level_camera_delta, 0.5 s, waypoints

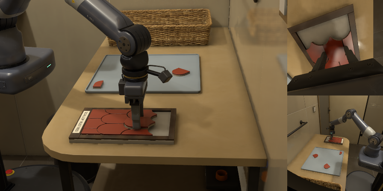R -40 518 971, 0 100 1, -12 1 -99, 55. Base. Camera 1355, -2 42 91, 100 5 0

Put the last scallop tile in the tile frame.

R500503500500500500490
